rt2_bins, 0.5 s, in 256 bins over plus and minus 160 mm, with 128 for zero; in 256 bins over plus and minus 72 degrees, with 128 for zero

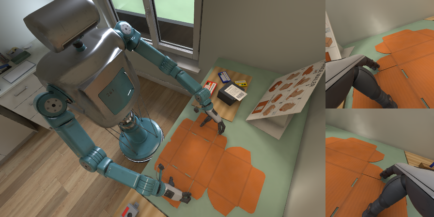R 591 -242 780, 6 41 -91, 97 -22 -4, 96, tips 15 -12 123, 21 106 124, 5 110 124. L 624 129 781, -2 -42 -91, -100 -4 4, 96, tips 15 12 123, 21 -106 124, 5 -109 124. Base. Camera 655 -280 1638, -36 41 -84, 87 47 -15

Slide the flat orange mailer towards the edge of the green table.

0 107 131 129 128 128 130 0 128 128 128 128 128 128 128 126 129 102 129 128 128 128 130 0 128 128 128 128 128 128 128 130 129 128 128 128
